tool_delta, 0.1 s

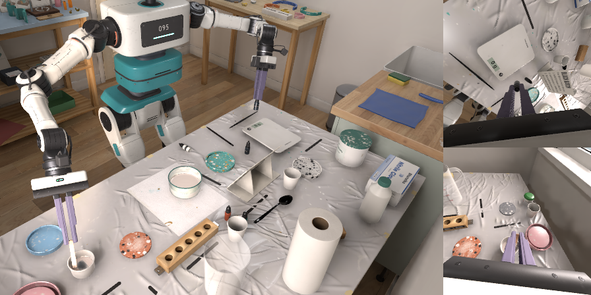R -329 767 596, 26 73 -64, -90 -6 -43, 9. L 205 717 1325, -7 90 -42, 37 -37 -85, 14. Base. Camera 903, 5 60 80, 100 -8 0

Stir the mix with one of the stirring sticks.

R508472504500500500497 L500500500500500500496 B500500500
